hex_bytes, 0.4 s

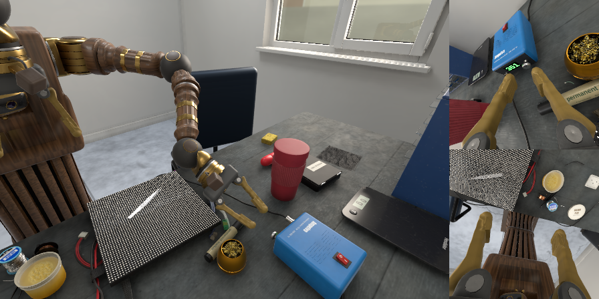R -331 190 351, 0 100 0, -73 0 -68, 100. L 73 381 354, 75 50 -43, -65 43 -62, 27. Camera 445, 1 51 86, 100 -1 0

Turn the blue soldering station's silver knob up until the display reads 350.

80080080080080080000082974767B6248195F6B9A
